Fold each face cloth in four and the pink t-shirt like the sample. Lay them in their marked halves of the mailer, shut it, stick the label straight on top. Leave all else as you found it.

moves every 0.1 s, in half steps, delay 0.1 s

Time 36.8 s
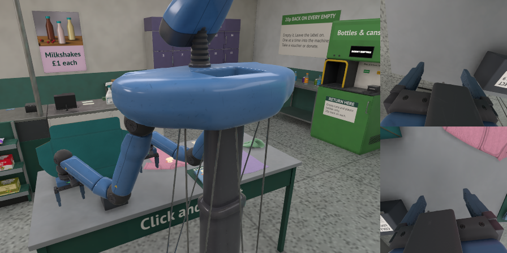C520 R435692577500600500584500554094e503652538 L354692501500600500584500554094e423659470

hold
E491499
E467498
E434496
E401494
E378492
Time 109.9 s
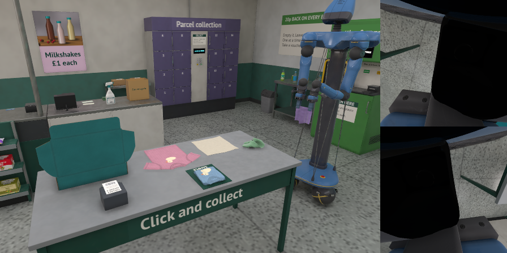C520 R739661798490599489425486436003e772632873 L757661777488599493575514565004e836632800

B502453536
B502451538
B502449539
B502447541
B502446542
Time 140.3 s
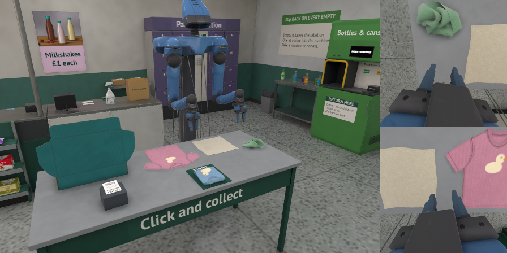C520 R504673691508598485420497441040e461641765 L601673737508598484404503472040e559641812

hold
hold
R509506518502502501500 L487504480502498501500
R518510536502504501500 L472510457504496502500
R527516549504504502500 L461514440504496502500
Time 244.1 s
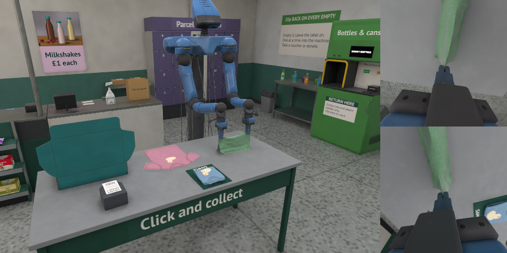C520 R552681676504600493534492407002e502636744 L607681697503600493466508594002e588633779

R470462548496528496500 L486460493495528493500
R472472548497530496500 L485470490496528494500
R474486547500530496500 L484486488499530497500
R474496547502530496500 L483496485501530498500
R473500549502532496500 L478498480502532496500
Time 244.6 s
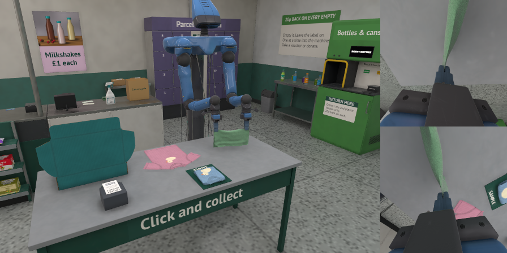C520 R544675690505599489507489401002e493640756 L603675694505599489493511599002e587633777

R475500550502534496500 L474498480500534496500
R480500544502530496500 L475500483500530496500
R485500535502524496500 L479500488501524498500
R488500530501520498500 L482498487501522498500
R488500528501520498500 L482500487501520498500
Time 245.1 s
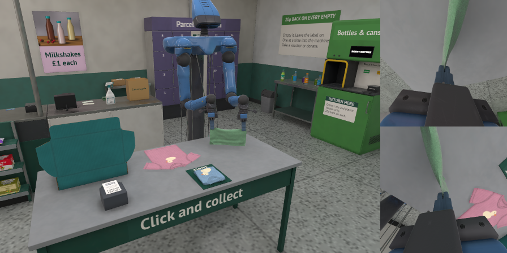C520 R538674701505599488480490402002e486641765 L596674689505599489520510597002e585631774

R490500529503522499500 L480502486501520498500
R492500530504522497500 L478500487501522498500
R490500529502522496500 L475498488502522496500
R490500529501522498500 L475498488502522496500
R492500530501522498500 L475498488501522498500
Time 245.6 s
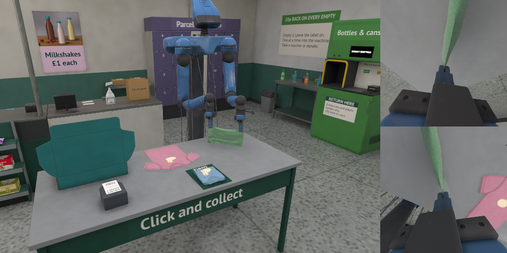C520 R536675709505599489460492409002e481641771 L590674685506599489540508591002e583629771

R493500528502522496500 L472500488501522498500
R494500526502522496500 L473500487501522498500
R496500527501522498500 L473498487501522498500
R497500525501520498500 L472500488501522498500
R497498523501520498500 L470500489499522497500
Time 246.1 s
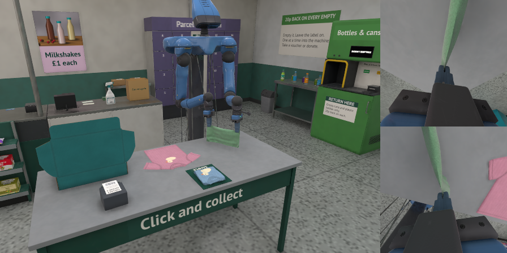C520 R534675716505599489442494419002e476640775 L583675682505599489558506581002e580627767

R497500525502522496500 L469498491499520497500
R497500525502522496500 L469498491501522498500
R497500530502526496500 L459500489502528496500
R497500534502532496500 L448500488502532496500
R497498532504534497500 L445500489502534496500
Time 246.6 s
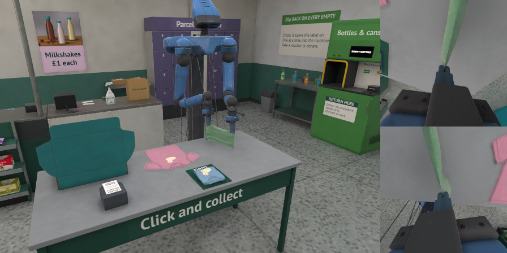C520 R533675724505599489424497436002e470639778 L572675679506599489576503564002e576625765

R497498528504530497500 L449498490502530496500
R498500521502526496500 L454498493501524498500
R498500517502520496500 L460500496501520498500
R496500512501514498500 L470500497501516498500
R494500508500510500500 L479500498500510500500
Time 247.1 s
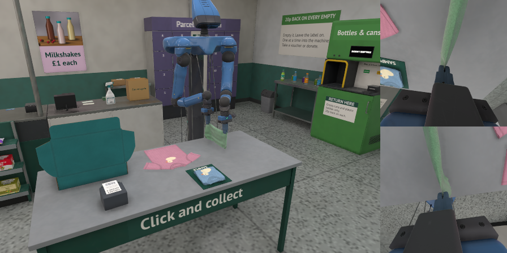C520 R533675730505599489411500454002e466639780 L560675677506599489589500546002e571623762

R493502505 L487502500
R493506501 L490506502500502500500
R494508499 L493506501
R496506500 L496504498
L500502500
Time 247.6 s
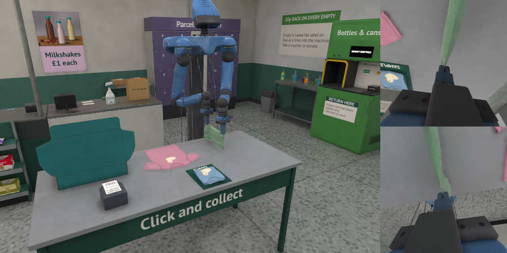C520 R531676730505599489410500456002e465638781 L557676677505599489590500544002e570623762

hold
hold
L500500500
hold
R502502501 L500502500
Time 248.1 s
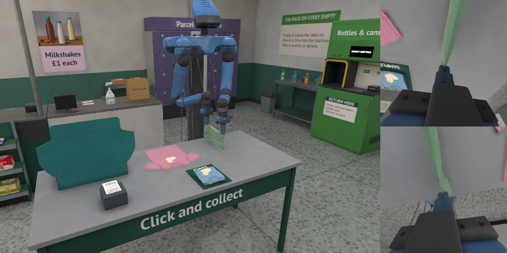C520 R531676730505599489410500456002e465638781 L557676677505599489590500544002e570623762

R505508503 L504508502
R509518504 L511518505
R514526507 L516526508502500501500
R520528510502500501500 L520530510
R525526512504500500500 L525528512502500501500
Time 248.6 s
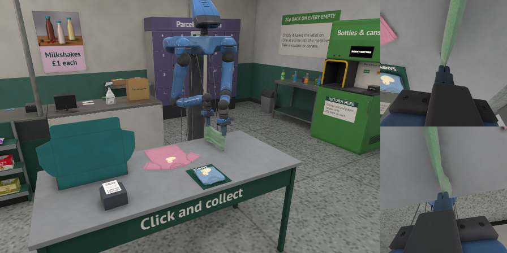C520 R533681731505599489410499456002e464638780 L560681678505599490590500544002e571624763

R529526514 L529524514504500502500
R530524515504500502500 L530522515504500502500
R532520516504500502500 L531522518504500502500
R536520518504502502500 L534522517504500502500
R538524519504502502500 L536522518504500502500
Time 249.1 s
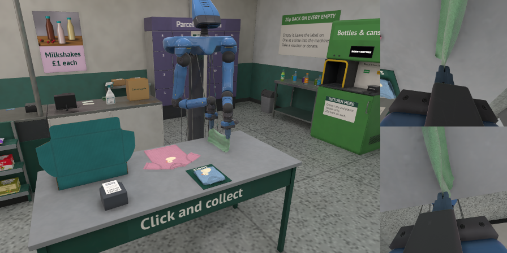C520 R543688736503600493410499456002e470640774 L569688683503600493590500544002e575626766

R535528520504500502500 L538528519504500502500
R536530518504500500500 L538532519
R536532518504500500500 L538532519504500502500
R536534518 L535534520
R534532517502500501500 L534532517502500501500
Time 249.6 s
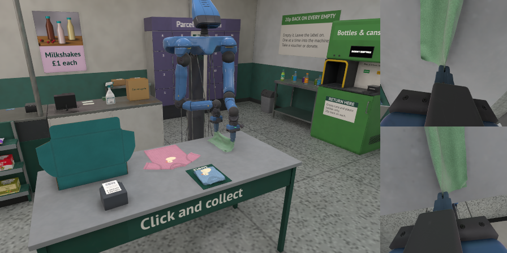C520 R552696740502600496410500456002e475641771 L578696687501600496590500544002e579628769

R532528516504500502500 L532530516503500499500
R530526515 L529526514
R529526514 L529526514502502501500
R527526513503500499500 L527526513
R525526512 L525526512502500501500
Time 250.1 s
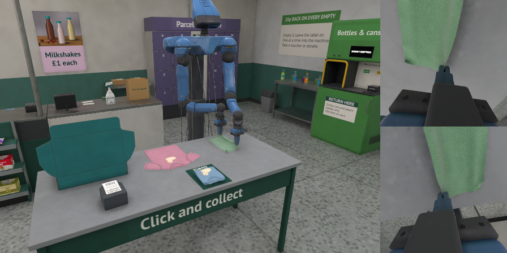C520 R561705745500600498410500456002e484641767 L587705692501600498590500544002e583630771

R523524512502500501500 L525526512
R522524511502500501500 L522524511502500501500
R518518509 L517518511
R512512508 L511512505
R504506504 L505508503
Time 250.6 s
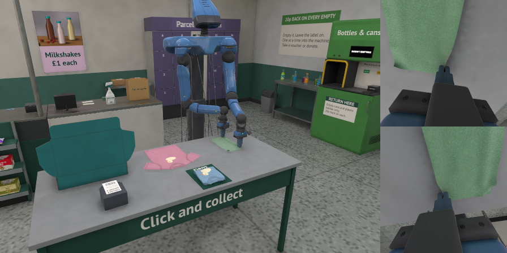C520 R567711748500600499410500456002e489641766 L593711694500600499590500544002e585630771

R500502500502500501500
R500500500
hold
hold
hold
R500500500498500499512 L502500501501500503512
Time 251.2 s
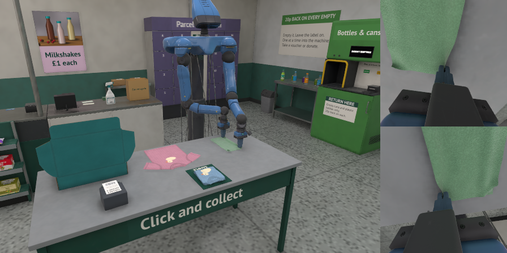C520 R567711748499600500410500456002e490641766 L593711694500600499590500544002e585629771

R502500501499500497528 L504500502500500504528
R505498503502500496500 L507498504499498506500
R509496504502500496538 L511494505496496507534
R511492505503500495500 L513492506496494507500
R511488505504500493523 L514488507496492507509
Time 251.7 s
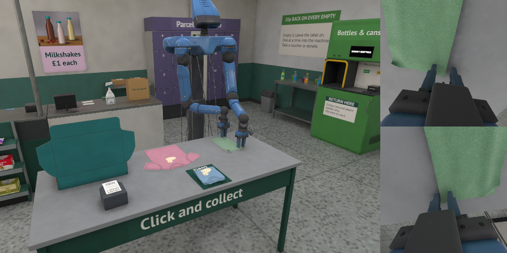C520 R569710749503600501410503456035e490641766 L595710696494600498588506547040e587630773

R505482503504500491500 L514482507497488510500
R502478501504500493503 L513478509498484508500
R495480497502492496500 L511480510500482504500
R489484495499484497504 L511484514502480501506
R485484490498478499500 L511484519502478501500
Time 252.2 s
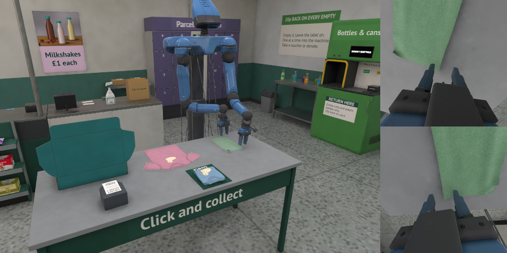C520 R568705748508600504414509451051e486641767 L599705698489599495580511560050e589633778

R479480488498472499505 L510482521503474499505
R478482485498468499500 L509484522504472500500
R477486484496468498500 L505486521504472500500
R476490481498470499500 L500490518504472500500
R476494477497470501500 L496494516504472500500
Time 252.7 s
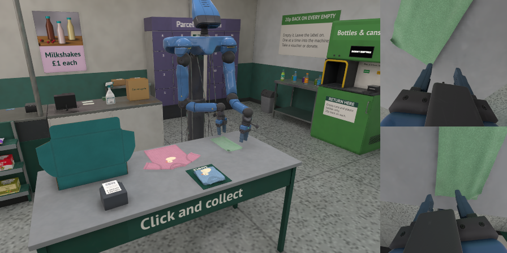C520 R562701744508600504431509428056e482641768 L601701704490599496561509579055e588635784

R476496472497468501500 L495494515502472501500
R473496469497468501503 L493496519502472501504
R473496464497470501500 L493496519503472499500
R475494461496470500504 L490496520504472500500
R476494459496470498500 L488496521504472502500
